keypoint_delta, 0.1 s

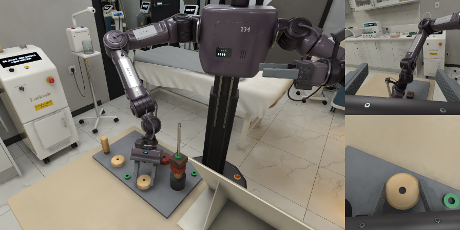R -102 609 496, -11 82 -57, -98 0 20, 53. L 250 189 518, -95 7 30, 31 21 93, 110. Base. Camera 1448, 0 54 84, 100 -1 0

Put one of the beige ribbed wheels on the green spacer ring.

R489465510491500502510500496 L500500500500500501500499501 B500500500
